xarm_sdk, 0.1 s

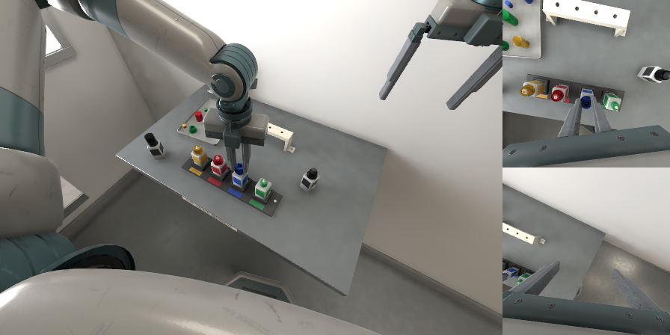R 583 -242 268, 0 0 -100, 0 -100 0, 128. L 427 126 98, 0 0 -100, 4 -100 0, 23. Base. Camera 126 17 536, 56 14 -81, 25 -97 0
right.set_servo_cartesian([583.4, -242.4, 268.2, 180.0, 0.1, -0.1])
right.set_gripper_position(850)
left.set_servo_cartesian([426.9, 126.1, 98.2, 180.0, 0.0, 2.1])
left.set_gripper_position(153)
base.move(0.0, 0.0, 0.0)

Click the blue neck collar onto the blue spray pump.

right.set_servo_cartesian([583.6, -242.4, 268.1, 179.9, 0.1, -0.1])
left.set_servo_cartesian([427.0, 125.5, 95.0, 179.9, -0.1, 2.0])
left.set_gripper_position(0)
base.move(0.0, 0.1, 0.0)
